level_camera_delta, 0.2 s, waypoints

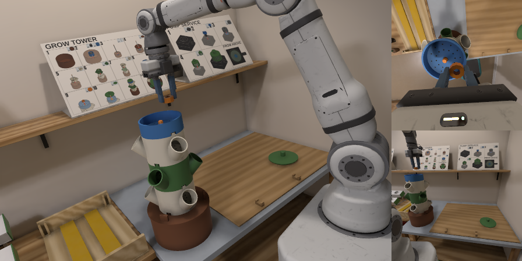R -121 193 835, 0 100 1, 83 -1 56, 35. Camera 698, -6 36 93, 99 16 0

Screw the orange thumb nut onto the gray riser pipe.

R470523484499492500465
